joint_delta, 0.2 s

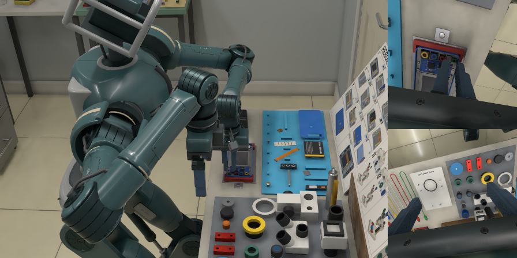R joints 150 75 -109 126 -53 112 -124, 270 -306 327, 0 0 -100, -1 100 0, 110. L joints 69 30 -87 128 -110 95 7, 295 67 41, 0 -1 -100, -100 0 0, 12. Torso joints 334. Base. Camera 397 -1193 1061, -13 81 -57, 99 11 -6

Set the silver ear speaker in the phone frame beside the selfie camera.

L509540513502516495462503 B500500500
